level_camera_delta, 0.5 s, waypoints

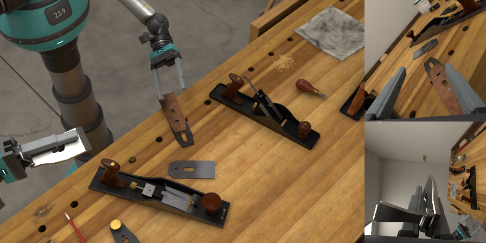R -226 667 473, 93 0 37, 0 100 1, 12. L -69 995 874, 18 31 -93, -84 54 1, 71. Camera 1080, -3 79 61, 100 4 0

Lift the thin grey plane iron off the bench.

R500500500500500500488 L498517508457472551500
